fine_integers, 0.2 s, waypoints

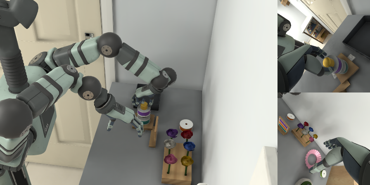R 411 -103 306, 0 0 -100, 100 0 0, 81, tips 13 -10 103, 18 89 104, 3 90 105, -11 90 102. L 463 233 112, 0 0 -100, 99 -16 0, 42, tips 14 -12 104, 20 -66 105, 5 -66 105, -8 -34 53. Base. Camera 483 -871 1112, -3 76 -65, 100 4 1
41075,-10345,30563,-22206,-22219,38,8060,1253,-1036,10329,1775,8899,10427,330,8963,10528,-1055,8990,10218,46255,23286,11187,-23957,-20302,76,4229,1389,-1157,10373,1987,-6643,10521,489,-6650,10522,-839,-3369,5332,0,0,0

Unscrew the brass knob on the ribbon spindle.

41106,-10420,30549,-22202,-22216,40,8060,1251,-1033,10330,1776,8897,10428,329,8961,10529,-1056,8988,10219,46301,23223,11340,-28077,-14015,81,4101,1342,-1226,10417,2018,-6594,10523,486,-6695,10518,-839,-3369,5532,3,-1,-3
